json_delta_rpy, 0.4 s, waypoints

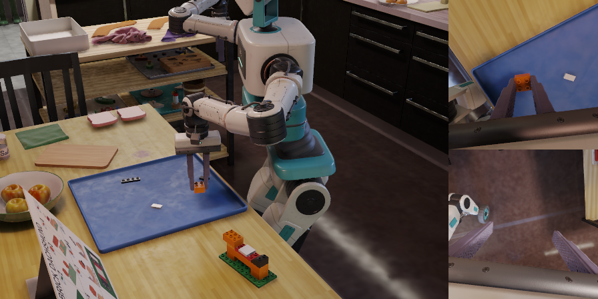R 170 -603 977, 0 0 -100, 0 -100 0, 128. L 306 282 854, 0 -1 -100, 100 6 0, 30. Base. Camera 336 1656 1682, -7 -88 -46, -100 9 -2

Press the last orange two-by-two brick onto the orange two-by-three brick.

{"right": {"position": {"x": 0.0, "y": 0.0, "z": 0.1}}, "left": {"position": {"x": -50.7, "y": 150.9, "z": 31.9}, "rotation": {"roll": 0.6, "pitch": 0.1, "yaw": 20.9}, "grip": 0.00}}
